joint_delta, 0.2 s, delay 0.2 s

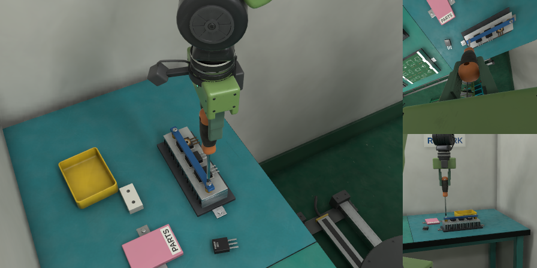R joints -6 23 118 0 39 160, 693 69 229, 0 0 -100, 45 -89 0, 31. Torso joints 599. Base. Camera 625 533 769, 12 -64 -76, -99 -17 -1

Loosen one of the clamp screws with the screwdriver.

R501507505500489494469 B500500500
